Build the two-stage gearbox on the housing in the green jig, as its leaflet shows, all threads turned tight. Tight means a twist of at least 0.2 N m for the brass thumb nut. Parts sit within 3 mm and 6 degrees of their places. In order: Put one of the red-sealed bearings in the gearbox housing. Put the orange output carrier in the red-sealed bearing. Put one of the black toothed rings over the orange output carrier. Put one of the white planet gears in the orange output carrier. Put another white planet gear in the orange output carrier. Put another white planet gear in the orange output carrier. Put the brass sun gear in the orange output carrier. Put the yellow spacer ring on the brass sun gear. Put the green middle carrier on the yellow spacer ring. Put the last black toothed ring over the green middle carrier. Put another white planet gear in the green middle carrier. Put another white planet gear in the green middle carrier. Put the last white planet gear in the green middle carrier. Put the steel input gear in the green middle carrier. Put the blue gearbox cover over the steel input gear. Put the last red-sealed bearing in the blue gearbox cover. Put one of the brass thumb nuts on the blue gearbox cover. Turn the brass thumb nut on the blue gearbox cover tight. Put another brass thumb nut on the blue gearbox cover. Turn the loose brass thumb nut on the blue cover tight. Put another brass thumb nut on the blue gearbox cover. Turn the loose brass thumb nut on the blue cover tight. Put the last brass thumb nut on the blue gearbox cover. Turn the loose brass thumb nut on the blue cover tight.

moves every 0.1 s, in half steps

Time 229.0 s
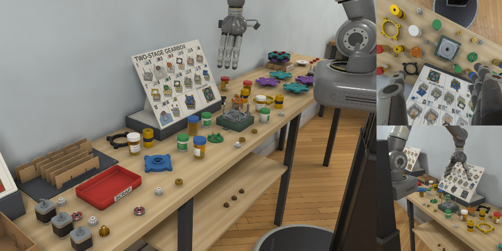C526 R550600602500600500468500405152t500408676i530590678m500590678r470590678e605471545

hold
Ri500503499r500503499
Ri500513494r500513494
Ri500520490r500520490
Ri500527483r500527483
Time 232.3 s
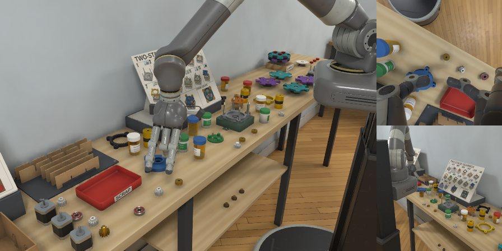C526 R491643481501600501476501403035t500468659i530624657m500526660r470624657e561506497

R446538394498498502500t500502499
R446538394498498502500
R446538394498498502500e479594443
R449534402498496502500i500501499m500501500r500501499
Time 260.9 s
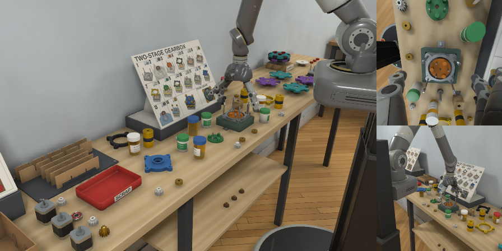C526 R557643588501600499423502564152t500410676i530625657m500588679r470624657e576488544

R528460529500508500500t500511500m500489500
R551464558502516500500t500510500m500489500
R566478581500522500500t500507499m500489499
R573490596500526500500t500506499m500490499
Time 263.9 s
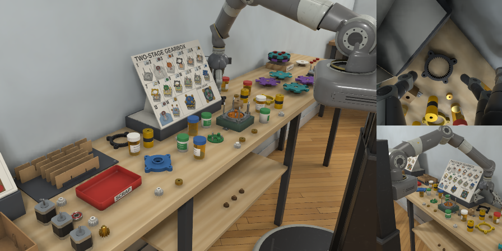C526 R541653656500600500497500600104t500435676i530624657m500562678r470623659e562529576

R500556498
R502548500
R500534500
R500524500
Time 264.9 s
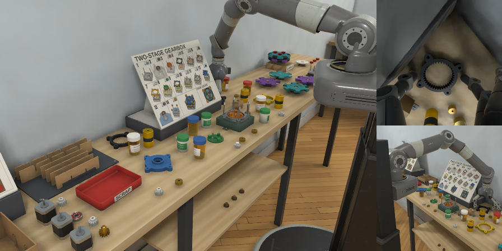C526 R541664656500600500497500600104t500436676i530624657m500563678r470623659e561536578

hold
Rm500495500
Rm500495500
Rt500502500m500495500
Rt500502500m500495500
Rt500503500m500495500
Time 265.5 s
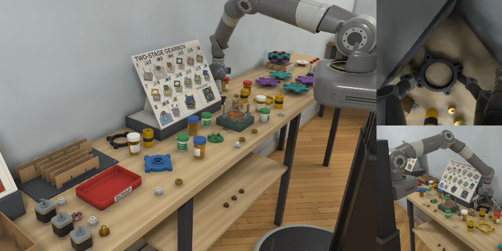C526 R541664656500600500497500600089t500441676i530624657m500554678r470622659e561536578

Rt500503500m500495500
Rt500504500m500495500
Rt500502500i500500501m500495500r500502498
Rt500508500i500495504m500486499r500499501
Rt500514500i500493506m500477498r500495504
Rt500515499i500492506m500477497r500492506
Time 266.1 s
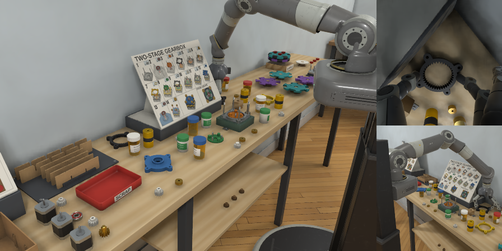C526 R541664656500600500497500600085t500442676i530619661m500550678r470618663e561536578

Rt500517499i500492506m500476497r500491507
Ri500492506r500492506
Rt500517499i500492505m500476496r500492505
Ri500492505r500496503
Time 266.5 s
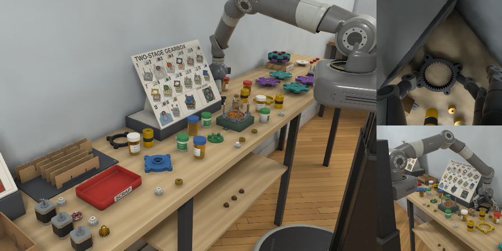C526 R541664656500600500497500600084t500443676i530609668m500550678r470608670e561536578

R500492500i500492505r500496502
R502476498i500492505r500496502e496488489
R503454495i500492504r500498501
R505434493i500492504r500496502
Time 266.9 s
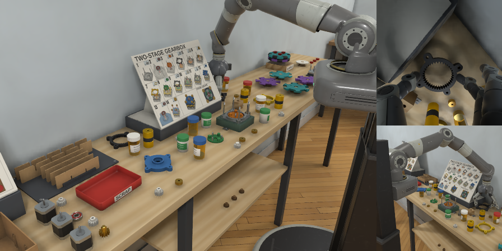C526 R541657655500600500497500600084t500443676i530600674m500550678r470605672e561533576

R514422497500504500500
R528420499500514500500
R546428494500524500500i500498501r500496502
R566446484498532500500
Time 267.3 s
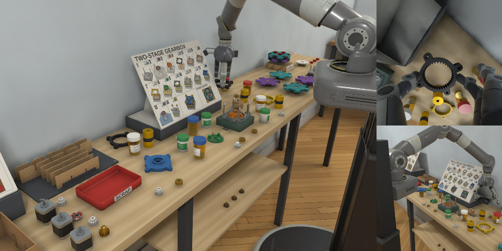C526 R547642654499600501507499600084t500443676i530596676m500550678r470601674e564520572

R566468463498530500500
R550484438498516502500r500497501
R527490416498508500500
R513490406500510500500e496456434
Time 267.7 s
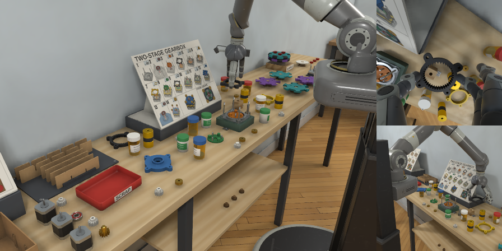C526 R559637639497600501524500597084t500443676i530595676m500551678r470596676e567507563

R503488406500514500500r500498501
R499488407500516500500
R497488407500516498500
R495490405500514498500
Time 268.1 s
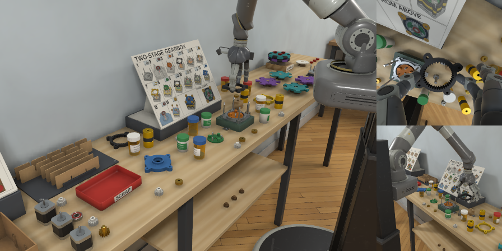C526 R559634618497600502535499594084t500443676i530595676m500550678r470595676e567498547

R491492406500512498500
R493498406498508498500
R494504412498504498500
R495508420497500496500
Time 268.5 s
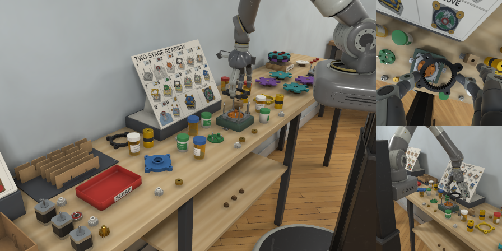C526 R558634600498600502540499592084t500443676i530595676m500550678r470595677e569492532

R495510432e498496456
R496508448498498498500
R498506468498498498500
R498502488498498498500
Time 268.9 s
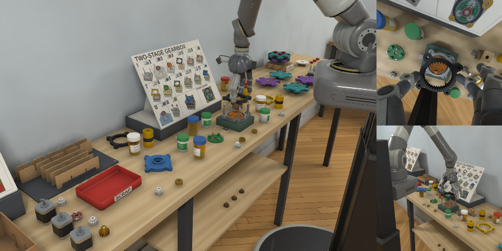C526 R557635588500600501539499592084t500443676i530595676m500550678r470595677e569491525

hold
R500500502498500500500
hold
R500500500
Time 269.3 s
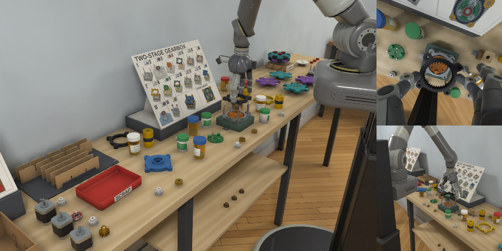C526 R557636588500600500539500592084t500443676i530595676m500550678r470595677e569491525

hold
hold
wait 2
R500502500
R500506500502500498500
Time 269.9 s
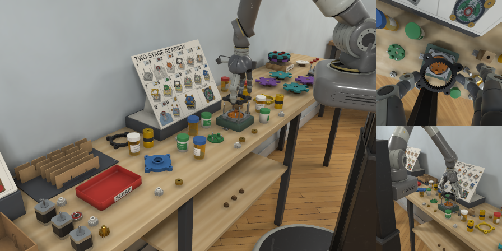C526 R557636588500600500539500592084t500443676i530595676m500550678r470595677e569491525

R500510500504500497500
R498510500
R500510500
R500512502
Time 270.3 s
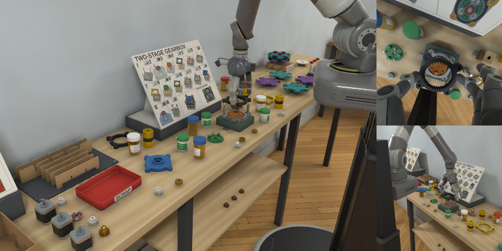C526 R557638588501600501539498592084t500443676i530595676m500550678r470595677e567493525

R500512500
R500510498
R500510500
R500510500
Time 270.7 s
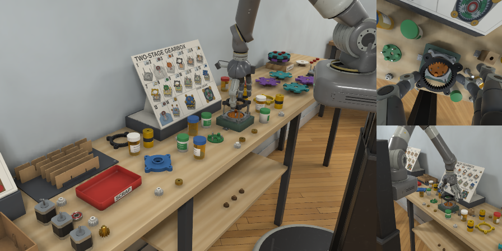C526 R557641588501600501539498592084t500443676i530595676m500550678r470595677e566495526

R500510500
R500510500
R500512500
R500512500
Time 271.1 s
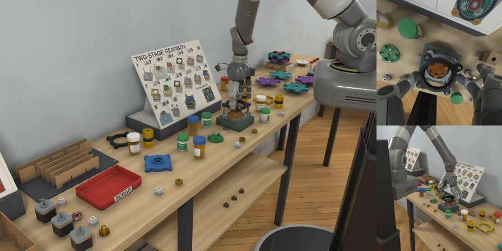C526 R557643588501600501539498592084t500443676i530595676m500550678r470595677e565496527

R500510500
R500510500
R500510500
R500512500
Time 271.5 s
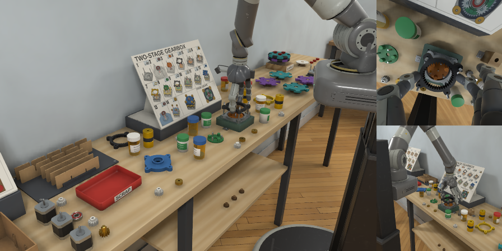C526 R557646588501600501539498592084t500443676i530595676m500550678r470595677e564497528

R500512500
R500510500
R500510500
R500510500
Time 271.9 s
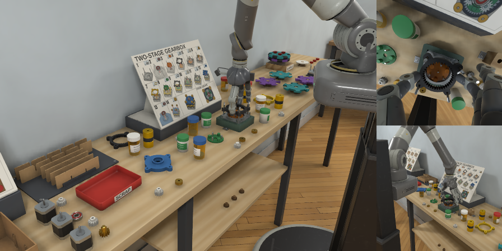C526 R557648588501600501539498592084t500443676i530595676m500550678r470595677e562499530

R500510500
R500510500
R500510500
R500512500
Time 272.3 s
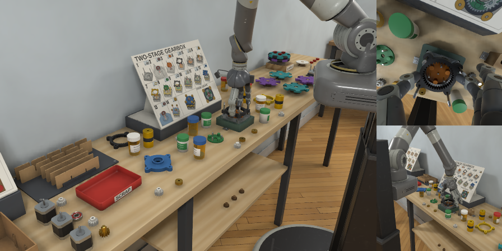C526 R557651588501600501539498592084t500443676i530595676m500550678r470595677e561500531

R500512500
R500510500
R500508500
hold
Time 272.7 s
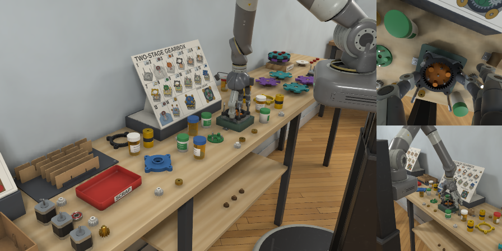C526 R557653588501600501539498592084t500443676i530595676m500550678r470595677e560502532

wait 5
Rt500509500m500488499
Rt500501500m500499500
Rt500499500m500501500
Rt500497500m500502500
Rt500496501m500503500
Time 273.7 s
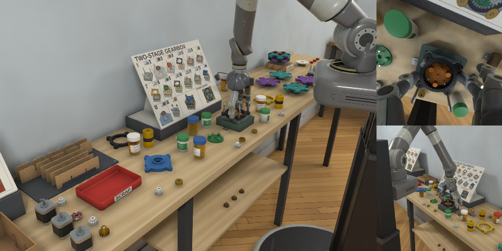C526 R557653588501600501539498592090t500440676i530595676m500553678r470595677e560502532

Rt500491501i500508496m500509500r500509496
Rt500489500i500517491m500513500r500517491
Ri500517490m500510500r500521487
Rt500496499i500516489m500505500r500518487
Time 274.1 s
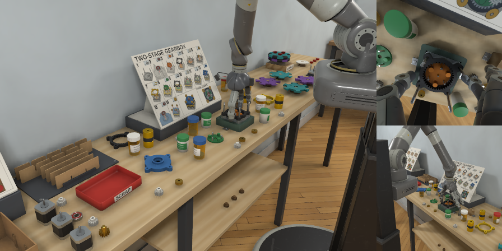C526 R557653588501600501539498592111t500430676i530611667m500565678r470613666e560502532

Rt500500499i500514490r500512491
Rt500503500i500511492r500508493
Rt500503500i500506495
Ri500502498r500502498
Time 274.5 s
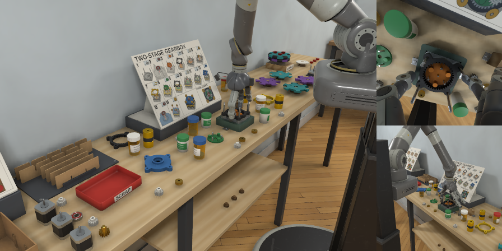C526 R557653588501600501539498592110t500432676i530623659m500565678r470620661e560502532

R502488500500502500500m500498500
R502468502t500506501i500501499m500490501r500503497
R509450517500510498500t500502500i500503497m500496500r500504497
R525444538500524498500t500508500i500501499m500489500r500501499
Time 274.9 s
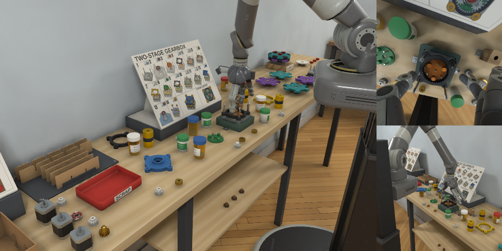C526 R558645591501600502545498589101t500435676i530621661m500559678r470622660e563498530

R545456559502540498500t500500499i500505496m500504499r500504496
R570480572501554496500m500505500
R588496569501560496500i500504496m500507500e485526541
R600502557501558496500e490524543
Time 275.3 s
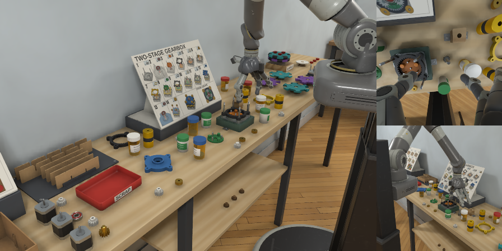C526 R575641605504600501577496564104t500435676i530624657m500563678r470624657e563499536

R609502539503554495500e498516545
R615500526504550497500e504508546
R617502515504544497500
R615510507503542495500
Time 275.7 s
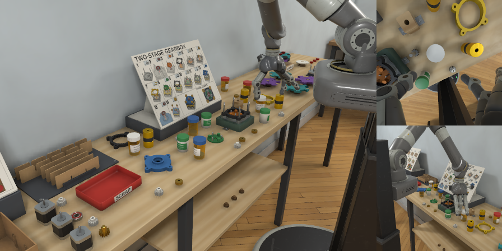C526 R597641611506600501594494535105t500435676i530625657m500563678r470625657e564502547

R598528500503534495500
R569554499504524497500
R540564499502514498500
R518556499
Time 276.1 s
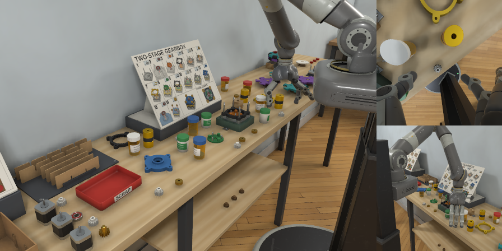C526 R614653611508600501599492515105t500435676i530625656m500563678r470625657e564509560

R504534499
R502514498
hold
hold
hold
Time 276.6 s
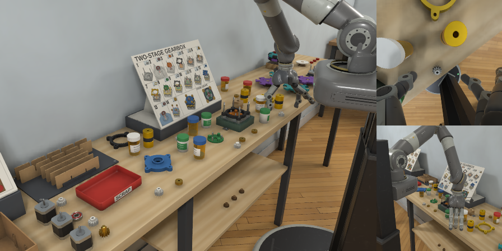C526 R614656611509600501598491515105t500435676i530625656m500563678r470625657e563512563

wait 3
Rt500512500m500492500
Rt500515500m500488500
Rm500488500
Rt500506500m500488497
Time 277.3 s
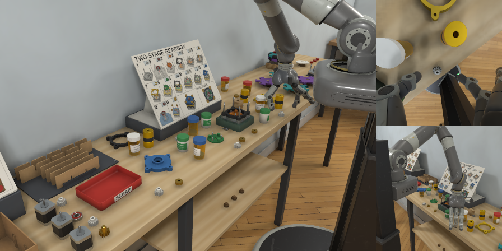C526 R614656611509600501598491515086t500445676i530625657m500555678r470625657e563512563

Rm500488492
Rt500503500m500488487
Rt500509491m500488485
Rt500512486m500489490
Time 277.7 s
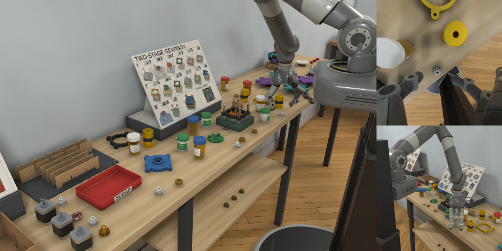C526 R614656611509600501598491515061t500452674i530625656m500536665r470625657e563512563

Rt500512483m500490495
Rt500511489m500490499
Rm500488500
Rt500505499m500495500
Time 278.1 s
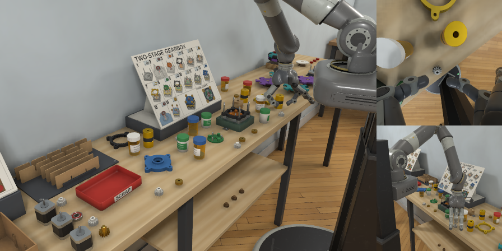C526 R614656611509600501598491515036t500466658i530625656m500525660r470625657e563512563

Rt500504501m500495500
Rt500505502m500497500
Rt500506501
Rt500506500
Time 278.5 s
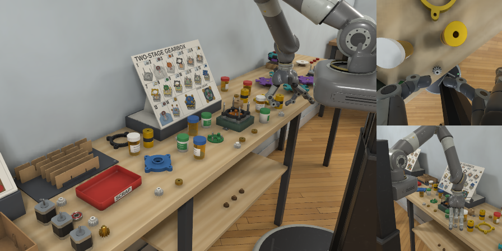C526 R614656611509600501598491515023t500472658i530625657m500518660r470625657e563512563

Rt500505500
Rt500505499
Rt500505499
Rt500501498i500499501m500496498r500499501
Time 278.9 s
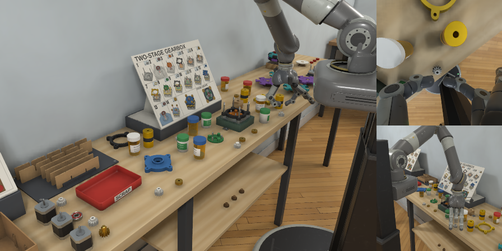C526 R614656611509600501598491515016t500478658i530625657m500518660r470625657e563512563

Rt500502500i500500501m500499500r500500501
Rt500501499i500498502m500497498r500499501
Rt500502501i500499500m500502501r500499500
Ri500500499r500500499
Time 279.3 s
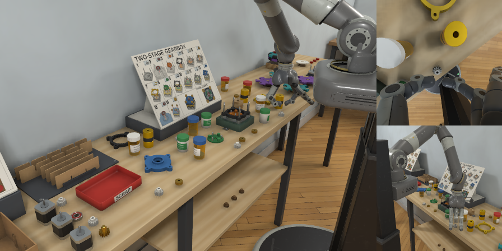C526 R614656611509600501598491515013t500479657i530622660m500516659r470622660e563512563

Ri500504496m500502501r500503497
Ri500503497r500503497
hold
R498506500r500503497
R498518500i500503497r500503497
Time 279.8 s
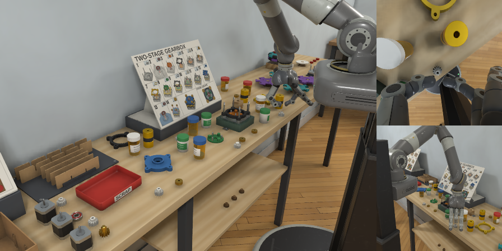C526 R614657611509600501598491515014t500480658i530619662m500518660r470618663e563513563

R500528500i500503497r500506494
R500530502i500503497
R500526502i500503497r500507494
R498520498
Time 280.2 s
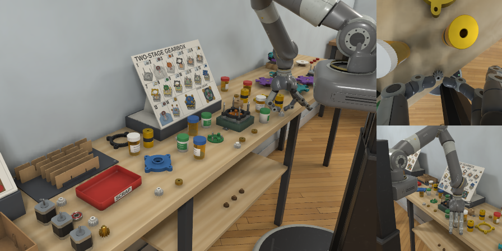C526 R614663611509600501598491515014t500480658i530616664m500518660r470620662e562518567

R500512498i500505496r500504497
R500506500i500506495r500503497
Ri500506495
Ri500505496
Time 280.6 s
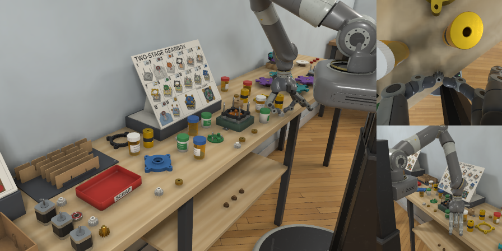C526 R614665611509600501598491515014t500480658i530619662m500518660r470624657e562519568

Ri500505496
Ri500504496
hold
Rt500505500m500495500
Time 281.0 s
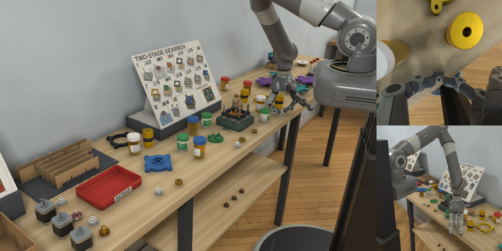C526 R614665611509600501598491515013t500481658i530621661m500517660r470625657e562519568

hold
Rt500505500m500495500
Rt500504500m500495500
Rt500500499m500497499r500499501
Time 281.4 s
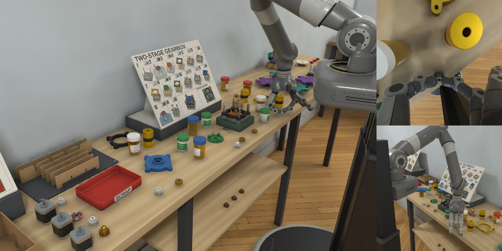C526 R614664611509600501598491515006t500484659i530620661m500514661r470625657e562519567

Rt500502497i500501499m500494496r500494505
R502500500i500496503r500493506
R500494500t500504497i500493505m500493496r500492506
R500490500i500494505r500492506
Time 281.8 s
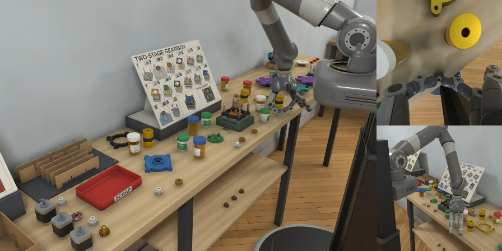C526 R614664611509600501598491515006t500483658i530613667m500513660r470618662e562518567

R500490500i500497502r500492506
R502492500i500499500r500492505
Ri500499501r500492505
R500498500i500495503r500492505
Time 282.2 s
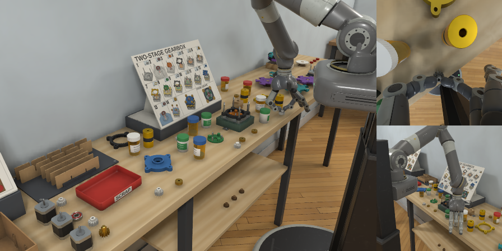C526 R614662611509600501598491515006t500483658i530609669m500513660r470607670e562517567

Ri500494503r500492505
Ri500497502r500492505
R500486500i500496502r500493503
R500462500
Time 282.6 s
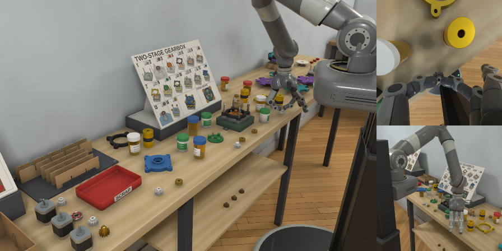C526 R614661611509600501598491515006t500483658i530604672m500513660r470598675e563516566

R493438497
R485420495500502500500i500498501r500498501e507444440
R468416490500504500500t500504498i500497501e502448422
R446424484498508500500e493458410
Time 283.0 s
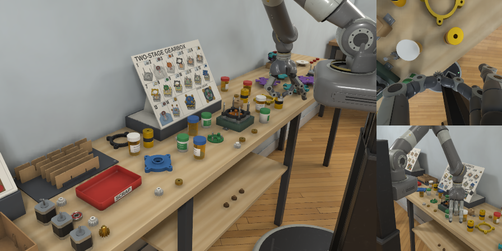C526 R609643609508600502599492513006t500483658i530598675m500513660r470595676e564504553

R425442477498510500500
R410466474498510500500i500497501
R403484471498512500500
R401496470498512500500
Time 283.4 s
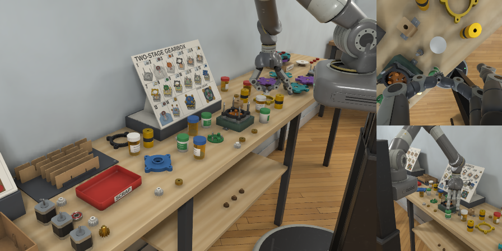C526 R589636603508600500600492504006t500483658i530595676m500513660r470595676e561502534

R399500470500512500500
R401500470500512502500
R401504470498512502500
R403512471498512502500
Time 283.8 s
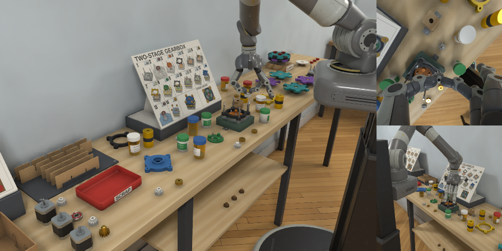C526 R567636596508600499600492494006t500483658i530595676m500513660r470595676e557507519

R410526474498512502500
R425542477500510502500
R448550485500506502500
R474548493
